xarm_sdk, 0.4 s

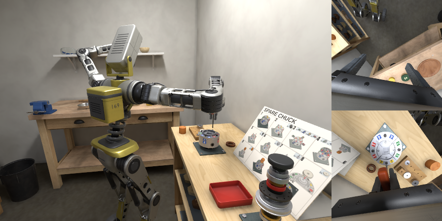R 359 -416 179, 2 1 -100, -19 98 0, 15. L 331 316 411, 0 0 -100, 0 100 0, 110. Base. Camera -552 -799 509, 74 60 -28, 62 -78 -3
right.set_servo_cartesian([358.8, -416.2, 178.9, 179.8, 1.1, -169.3])
right.set_gripper_position(116)
left.set_servo_cartesian([331.2, 315.7, 410.6, -180.0, 0.0, -179.9])
left.set_gripper_position(850)
base.move(0.0, 0.0, 0.0)

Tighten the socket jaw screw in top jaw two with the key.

right.set_servo_cartesian([358.3, -415.1, 183.3, 179.8, 1.2, -115.2])
right.set_gripper_position(0)
left.set_servo_cartesian([331.3, 315.7, 410.4, -180.0, 0.0, -179.9])
